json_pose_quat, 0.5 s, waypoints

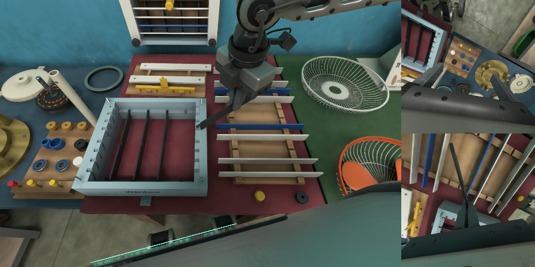R 369 -161 122, 0 -1 -100, -92 -39 0, 3. L 340 351 276, 0 0 -100, 0 100 0, 110. Base. Head -13 57. Camera 108 -16 439, 52 -12 -84, -23 -97 0
{"right": {"position": [0.369, -0.161, 0.122], "rotation": [0.003, 0.833, -0.554, 0.001], "gripper": 0.003}, "left": {"position": [0.340, 0.351, 0.276], "rotation": [0.000, 0.000, -1.000, 0.000], "gripper": 0.110}, "base": [0.000, 0.000, 0.000], "head": [-0.231, 1.002]}

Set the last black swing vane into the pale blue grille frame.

{"right": {"position": [0.353, -0.076, 0.121], "rotation": [0.002, 0.958, -0.287, 0.001], "gripper": 0.000}, "left": {"position": [0.340, 0.350, 0.276]}}
